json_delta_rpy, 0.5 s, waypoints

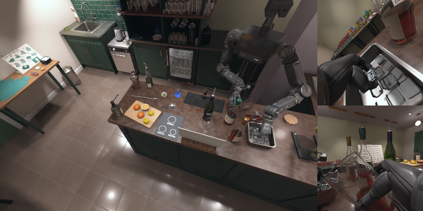R 473 149 114, 51 65 -57, 86 -33 39, 81, tips 12 -15 102, 17 82 106, 3 81 107, -11 80 103, -24 81 89. L 568 398 52, 0 0 -100, -90 -44 0, 24, tips 13 -21 104, 20 -57 105, 6 -58 105, -8 -36 47, -18 -35 43. Base. Camera 1396 332 1141, -36 -50 -79, -73 68 -10

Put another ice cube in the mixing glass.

{"right": {"position": {"x": -0.6, "y": -0.4, "z": 1.4}, "rotation": {"roll": 0.0, "pitch": -0.1, "yaw": 0.0}, "grip": 0.85, "thumb": {"thumb_x": 0.3, "thumb_y": 27.8, "thumb_z": 4.3}, "index": {"index_x": 0.3, "index_y": -15.7, "index_z": 1.9}, "middle": {"middle_x": 0.9, "middle_y": -15.9, "middle_z": -1.0}, "ring": {"ring_x": 1.3, "ring_y": -7.5, "ring_z": 0.0}}, "left": {"position": {"x": -19.9, "y": -27.1, "z": 66.7}, "rotation": {"roll": -4.9, "pitch": -2.9, "yaw": -6.0}, "grip": 0.12, "thumb": {"thumb_x": 0.8, "thumb_y": -11.7, "thumb_z": -2.8}, "index": {"index_x": -0.8, "index_y": 6.7, "index_z": -1.6}, "middle": {"middle_x": -0.8, "middle_y": 5.3, "middle_z": -1.7}, "ring": {"ring_x": -0.1, "ring_y": 0.3, "ring_z": 0.1}, "little": {"little_x": 0.3, "little_y": 0.0, "little_z": 0.0}}}
